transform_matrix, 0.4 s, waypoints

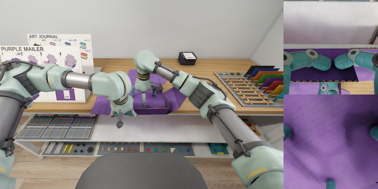R 563 -9 16, 0 0 -100, -51 86 0, 131, tips 0 -73 147, 64 37 147, -63 37 147. L 454 81 38, 32 0 -95, -47 87 -16, 10, tips 0 15 128, 10 -3 125, -13 -4 126. Base. Head 0 43. Camera 106 1 475, 73 0 -68, 0 -100 0
right matrix: -0.861 -0.508 -0.001 0.563 -0.508 0.861 0.002 -0.009 0.000 0.003 -1.000 0.016; gripper: 0.131; thumb: 0.000 -0.073 0.147; index: 0.064 0.037 0.147; middle: -0.063 0.037 0.147
left matrix: -0.819 -0.474 0.323 0.454 -0.500 0.866 0.005 0.081 -0.282 -0.158 -0.946 0.038; gripper: 0.010; thumb: 0.000 0.015 0.128; index: 0.010 -0.003 0.125; middle: -0.013 -0.004 0.126
base: 0.000 0.000 0.000
head: -0.001 0.743

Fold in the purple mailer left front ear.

right matrix: -0.863 -0.506 0.006 0.563 -0.506 0.863 -0.004 -0.009 -0.003 -0.006 -1.000 0.004; gripper: 0.116; thumb: 0.000 -0.068 0.147; index: 0.060 0.036 0.148; middle: -0.063 0.035 0.147
left matrix: -0.822 -0.478 0.309 0.456 -0.502 0.865 0.003 0.071 -0.269 -0.153 -0.951 0.040; gripper: 0.000; thumb: 0.000 0.008 0.127; index: 0.003 -0.002 0.125; middle: -0.003 -0.002 0.124
